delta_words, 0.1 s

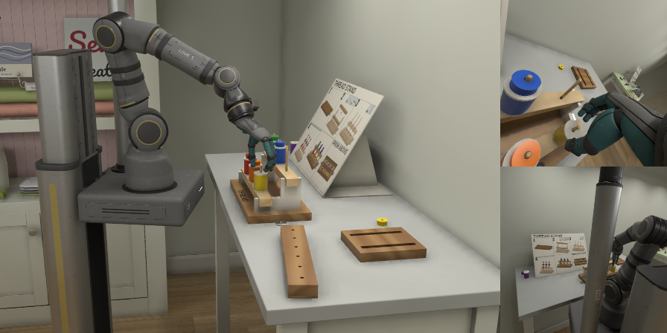R 26 346 1307, 2 100 1, 64 -1 -77, 41, tips 13 12 105, 20 66 106, 6 65 105. Base. Camera 465, 0 26 97, 100 0 0

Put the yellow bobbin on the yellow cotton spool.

R right 19 up 37 near 8 ccw 1 close 1t500500500i500499500m500499500 B500500500
